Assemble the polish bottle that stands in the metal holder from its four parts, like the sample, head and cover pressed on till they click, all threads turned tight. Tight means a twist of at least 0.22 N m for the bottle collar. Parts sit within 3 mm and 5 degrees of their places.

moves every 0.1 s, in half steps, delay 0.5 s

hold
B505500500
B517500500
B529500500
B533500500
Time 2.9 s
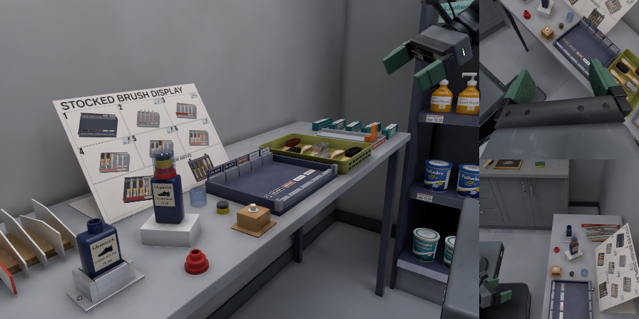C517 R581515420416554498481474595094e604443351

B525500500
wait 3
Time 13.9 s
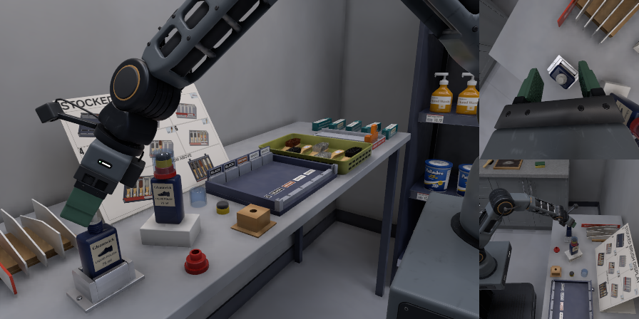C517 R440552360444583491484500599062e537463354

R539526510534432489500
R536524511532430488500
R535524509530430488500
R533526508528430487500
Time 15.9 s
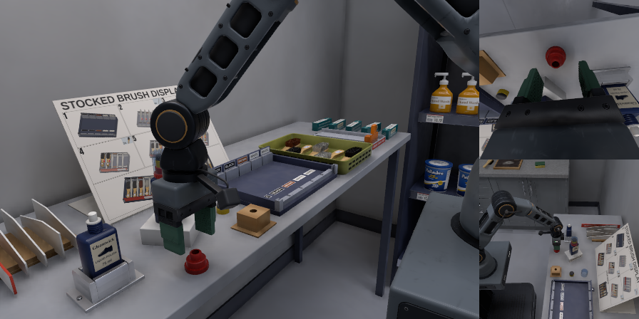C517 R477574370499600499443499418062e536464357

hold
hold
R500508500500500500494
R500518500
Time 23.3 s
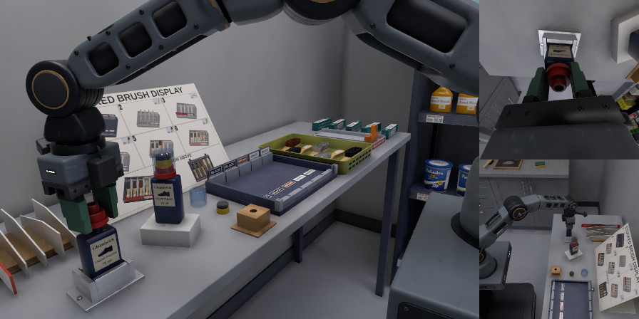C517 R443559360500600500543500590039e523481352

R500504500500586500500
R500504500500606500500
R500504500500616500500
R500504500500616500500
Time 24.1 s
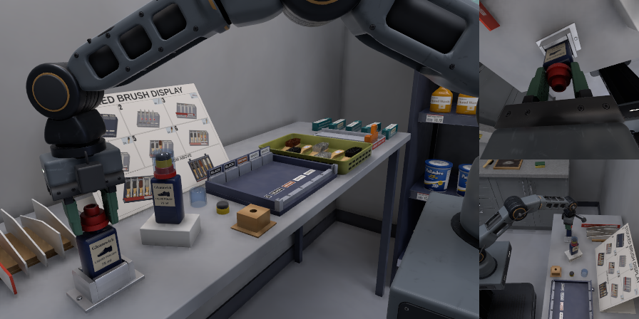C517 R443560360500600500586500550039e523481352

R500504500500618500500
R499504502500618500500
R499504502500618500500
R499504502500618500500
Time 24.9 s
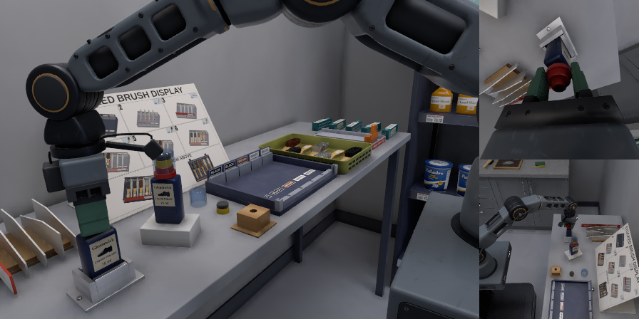C517 R443560360500600500538500408039e522482352

R502504501500616500500
R502504501500616500500
R502504501500618500500
R500504500500618500500
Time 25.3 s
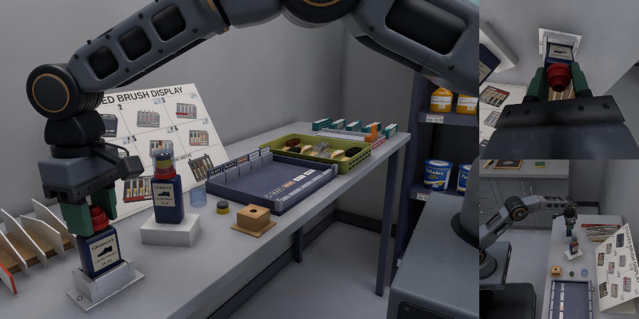C517 R443560360500600500455500411039e522482352

R500504500500618500500
R500504500500618500500
R500504500500618500500
R501504498500614500500
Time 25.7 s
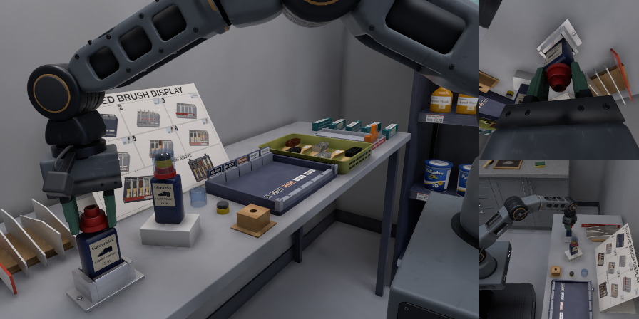C517 R443560360500600500403500475039e523481352

R501504498500598500500
R501504498500576500500
R500504500500546500500
hold
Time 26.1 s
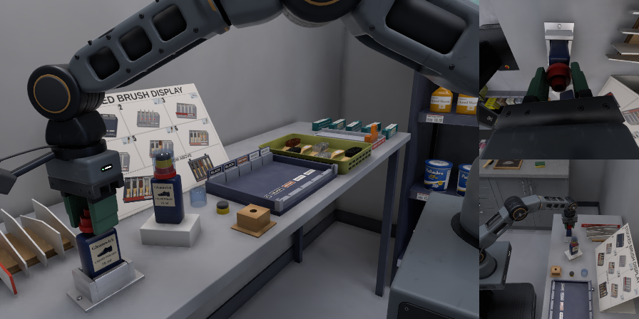C517 R443560360500600500418500557039e522481352

hold
hold
R500500500
hold
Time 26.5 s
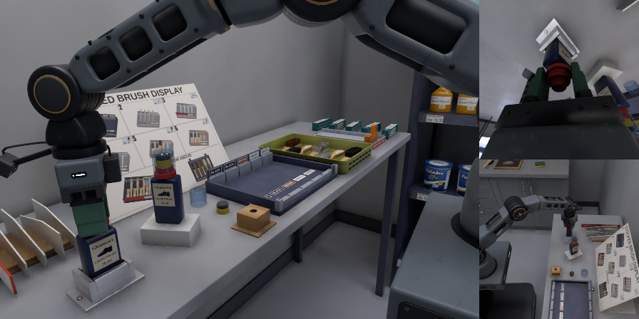C517 R443560360500600500475500597039e523481352

hold
hold
R500500500500500500510
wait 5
R500500500500490500500
R500502500500462500500
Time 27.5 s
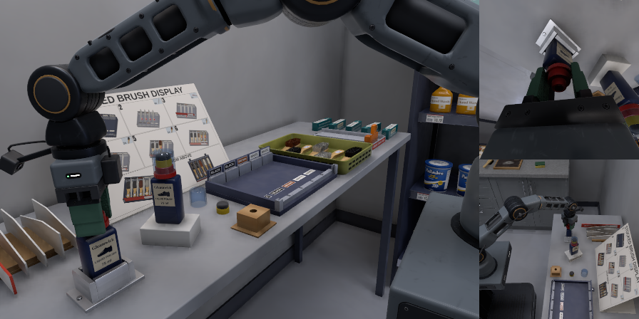C517 R443560360500600500482500598039e523481352

R500502500500434500500
R500500500500410500500
R499500502498396499500
R499498502498390499500
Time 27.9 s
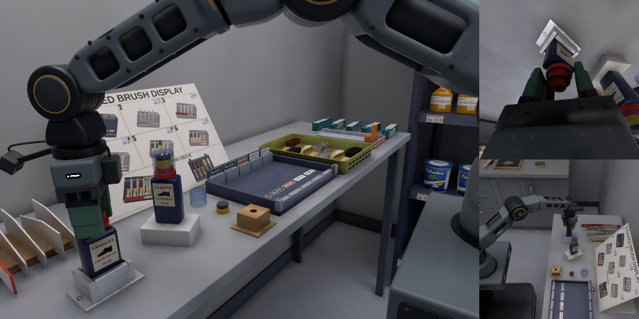C517 R443560360500600500482500598049e523481352

R499500502500390500500
R500498500500390500500
R500500500500390500500
R500500500500388500500
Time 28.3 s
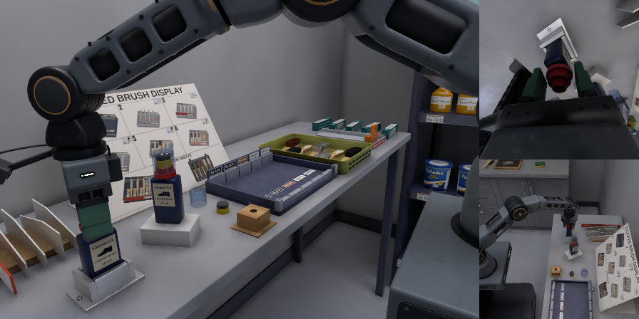C517 R443561360500600500442500581049e523481352

R500500500500390500500
R498498499500390500500
R498498499500390500500
R500500500500388500500
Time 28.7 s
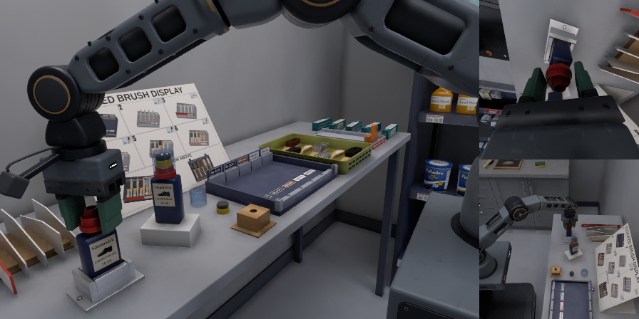C517 R443560360500600500401500514049e522482353

R501500498498390499500
R501498498498390499500
R500498500500388500500
R500498500500388500500
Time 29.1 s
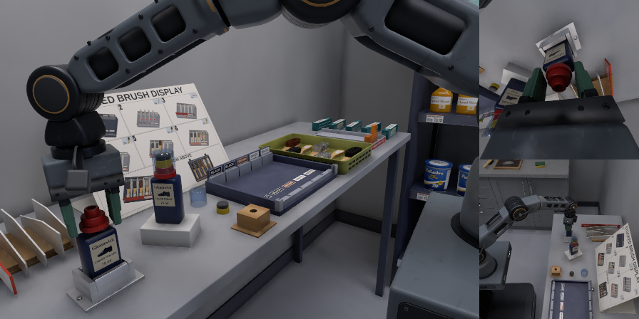C517 R443560360500600500422500438049e522482352

R500500500500390500500
R500500500500390500500
R501500498499396502500
R501498498499410502500
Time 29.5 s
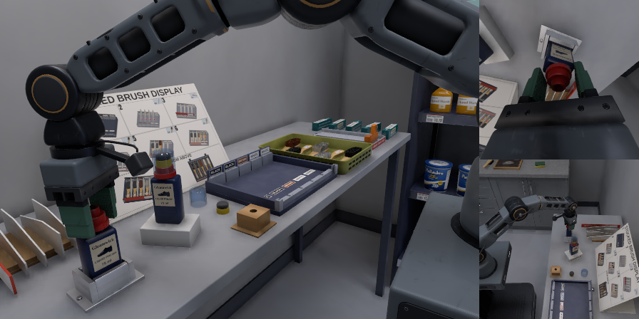C517 R443560360501600499492499400049e522482352

R500498500500434500500
R502500501500466500500
hold
hold
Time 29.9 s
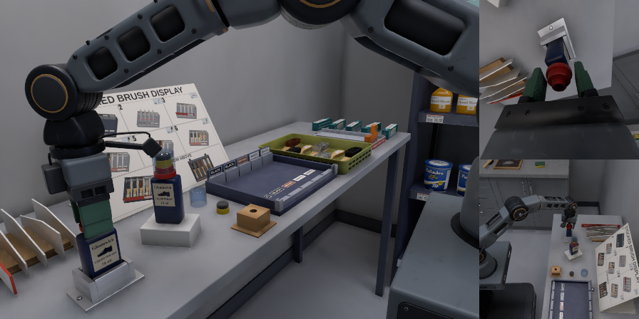C517 R443560360501600500567499426049e522482352

hold
R500500500500502500485
hold
hold
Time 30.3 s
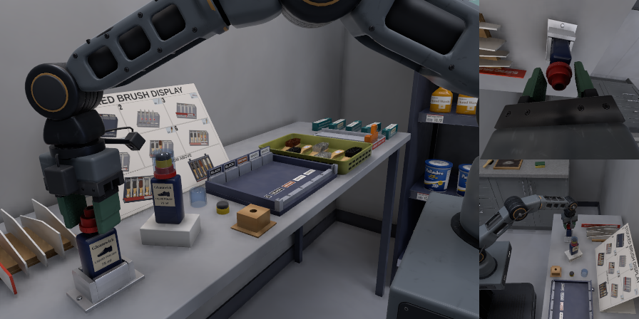C517 R443560360500600500594500467049e522481352

hold
hold
hold
R500500500501510498492
R500500500501536498500
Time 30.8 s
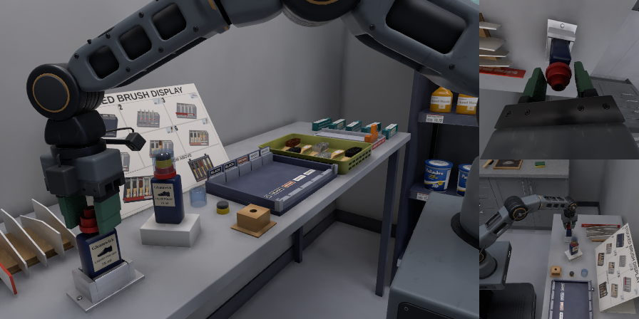C517 R443560360500600500594500467045e523481352

R500500500500566500500
R499500502500590500500
R499500502500604500500
R499500502500610500500
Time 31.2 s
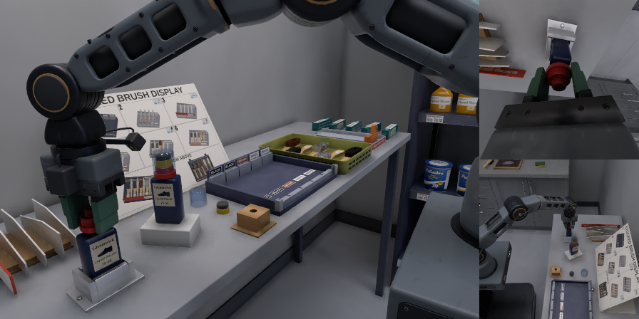C517 R443560360500600500594500466040e523481352

R500500500500612500500
R500500500500612500500
R500500500500610500500
R500500500500610500500
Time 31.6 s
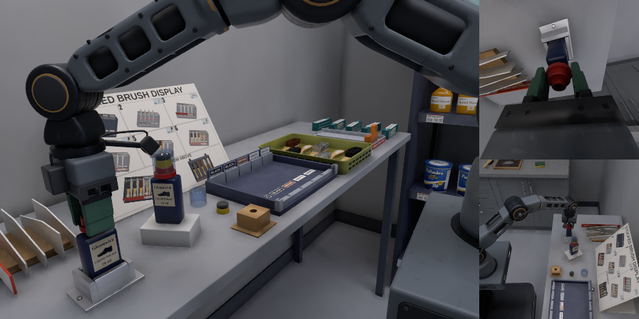C517 R443560360500600500564500423040e522482352

R502500501500612500500
R502502501500612500500
R502502501498610499500
R502502501498610499500
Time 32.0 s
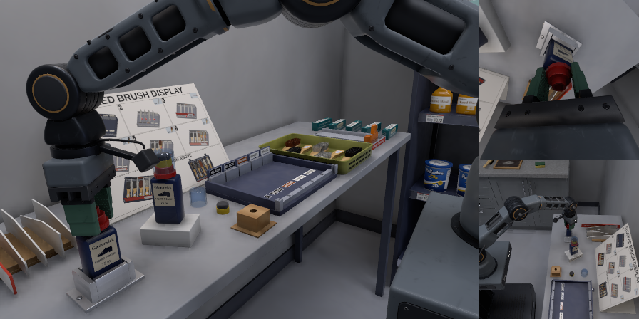C517 R443560360500600500488500401040e522482352

R500502500500612500500
R500502500501612498500
R500502500501610498500
R502502501500610500500
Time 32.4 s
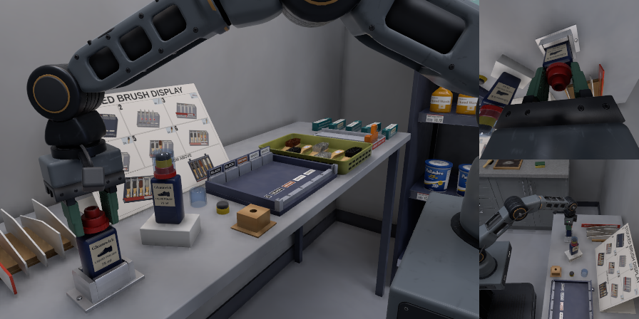C517 R443560360500600500419500441040e523481352

R503502499500610500500
R501502498500610500500
R501502498500604500500
R501502498500590500500
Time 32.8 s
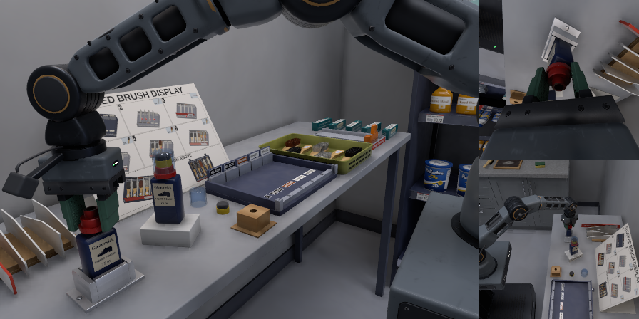C517 R443560360500600500402500519040e522482352

R500502500498566499500
R500502500498534499500
hold
hold
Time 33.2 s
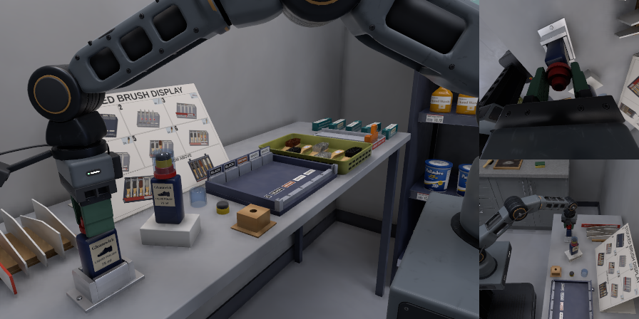C517 R443560360500600500445500584040e523481352

R500502500500500500510
hold
hold
hold
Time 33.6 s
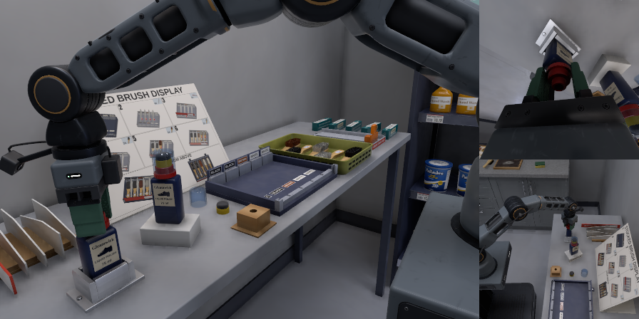C517 R443560360500600500482500598040e523481352

R500498500500496500500
R500498500500476500500
R500498500500448500500
R500500500500420500500
R499500502498400499500
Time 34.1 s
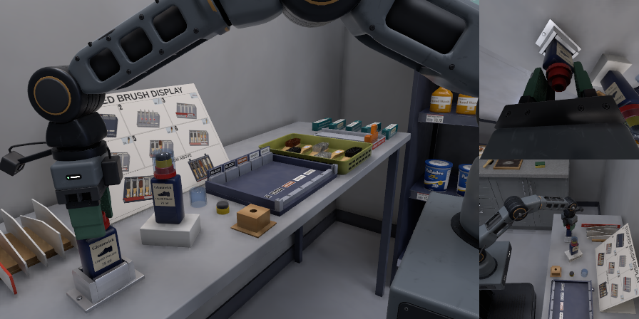C517 R443561360500600500483500598050e523481352

R499500502498392499500
R499500502500390500500
R500500500500390500500
R498498499500390500500
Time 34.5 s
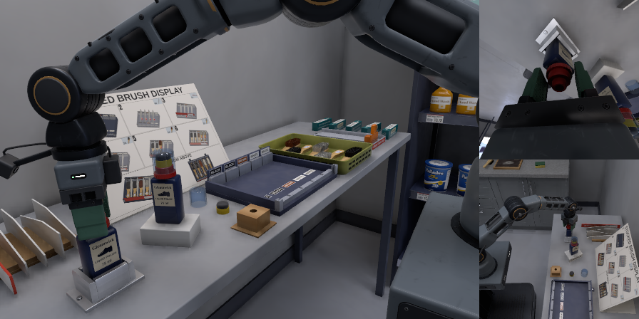C517 R443561360500600500465500594050e523481352

R498500499500390500500
R500500500500390500500
R500500500500390500500
R500498500498390499500
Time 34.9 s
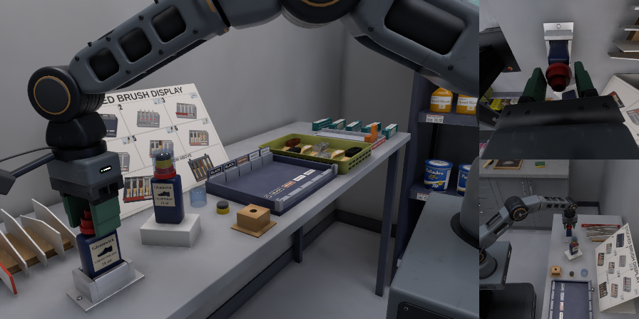C517 R443561360500600500410500543050e522482353

R500500500498390499500
R500500500500390500500
R500500500500390500500
R501498498500390500500
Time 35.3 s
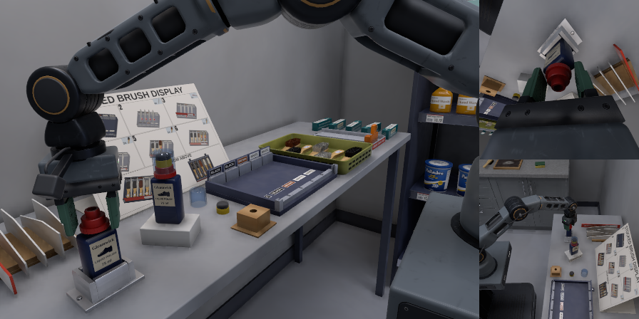C517 R443561360500600500407500464050e522482352

R501500498500390500500
R501500498500390500500
R500500500500390500500
R500500500500390500500
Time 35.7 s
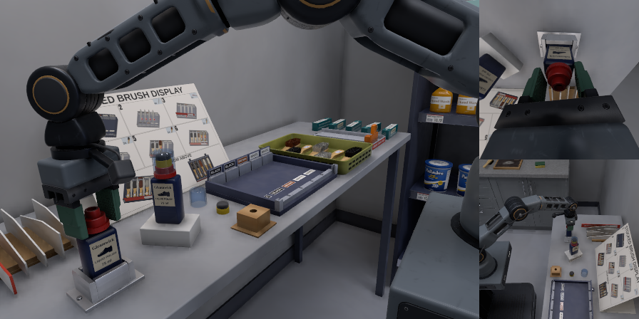C517 R443560360500600500462500407050e522482353

R500500500500402500500
R501500498500420500500
R500500500500452500500
R500498500500480500500
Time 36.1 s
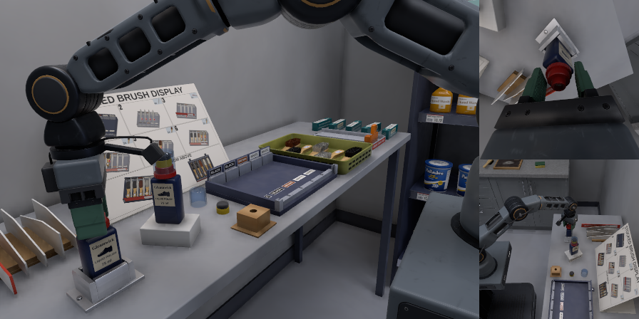C517 R443560360500600500542500409050e522482352

hold
hold
R500500500500502500485
hold
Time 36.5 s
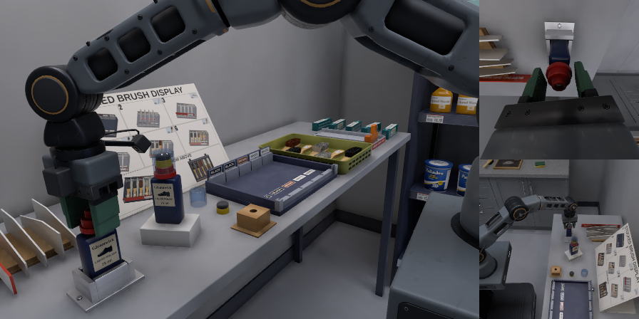C517 R443560360500600500591500458050e522482352

hold
hold
hold
hold
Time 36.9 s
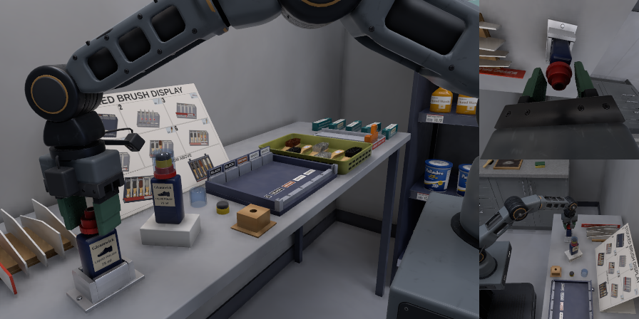C517 R443560360500600500594500467050e522482352

R500500500500502500500
R500500500500524500492
R500500500500552500500
R499500502500580500500
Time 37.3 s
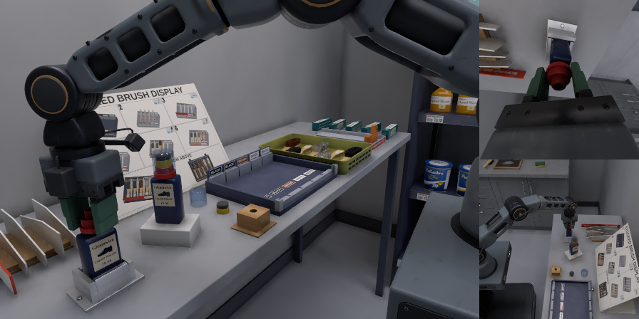C517 R443560360500600500594500466040e522482352

R499500502500598500500
R499502502500608500500
R502502501500610500500
R502502501500610500500
R502502501500610500500
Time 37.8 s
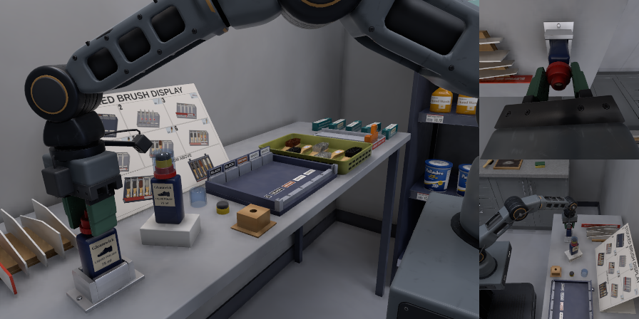C517 R443560360500600500582500443040e522482352

R502502501500610500500
R502502501500610500500
R502502501498610499500
R500502500498610499500
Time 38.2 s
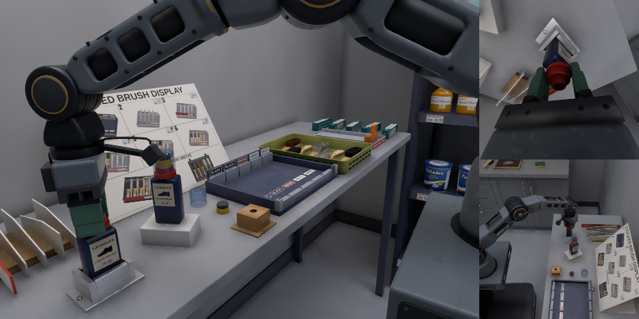C517 R443560360500600500518500402040e522482352

R500502500500612500500
R500502500500610500500
R501502498500610500500
R501502498500610500500
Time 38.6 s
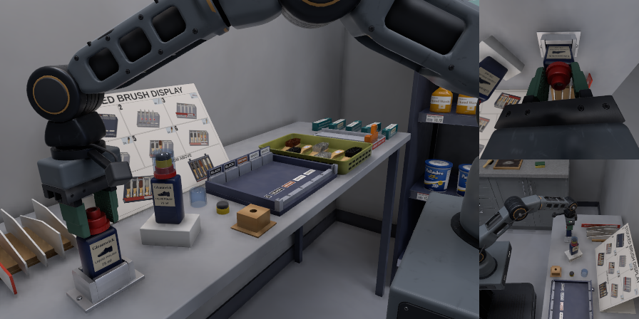C517 R443560360500600500441500419040e522482352

R501502498500612500500
R501502498500610500500
R501502498500610500500
R501502498500610500500
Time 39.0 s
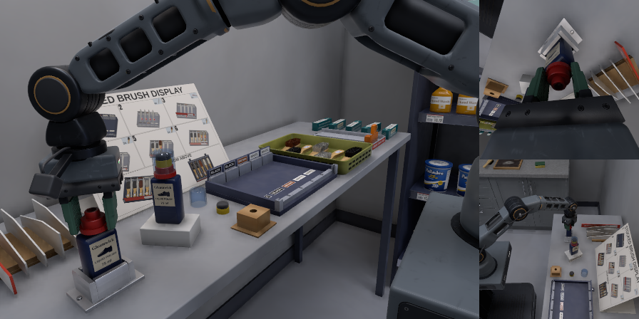C517 R443561360500600500401500488040e522482353

R501502498500598500500
R499502497500580500500
R498502499500548500500
R498502499500520500500
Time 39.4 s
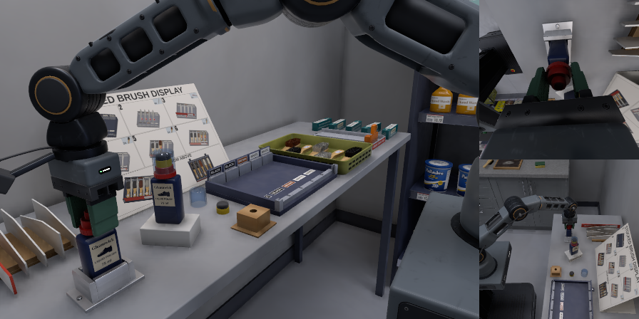C517 R443561360500600500423500564040e523481353

hold
hold
R498502499500498500510
hold
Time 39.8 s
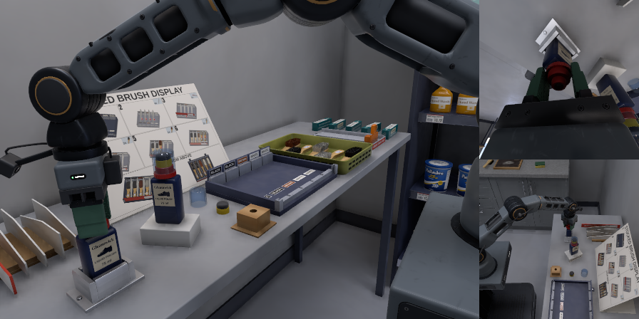C517 R444561360500600500478500598040e523481352

hold
hold
R500498500500498500500
R500500500500476500500
R499500502500448500500
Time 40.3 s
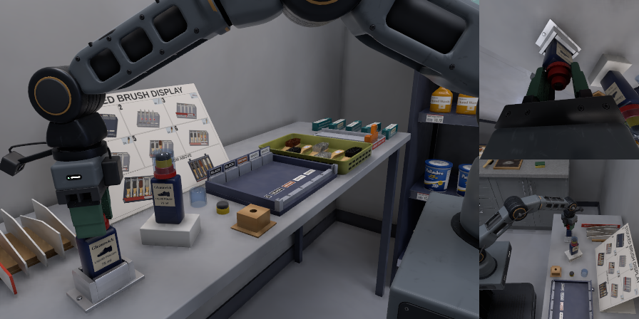C517 R443561360500600500482500598040e523481352

R501500503498418499500
R499500502498398499500
R500500500500388500500
R500500500500386500500
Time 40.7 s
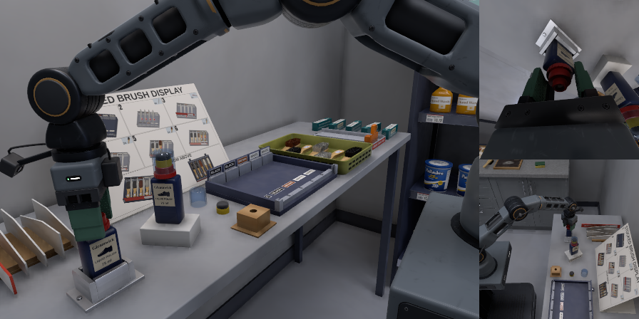C517 R443561360500600500482500598050e522482352

R500498500500386500500
R499500502500386500500
R500500500500384500500
R498500499500384500500
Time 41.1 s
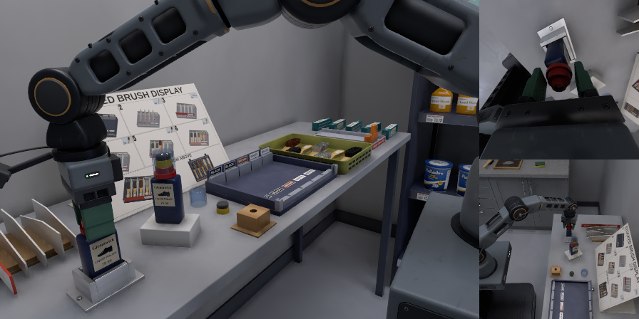C517 R443561360500600500433500574050e522482353

R498500499498386499500
R500500500498386499500
R500500500500386500500
R501500498500384500500
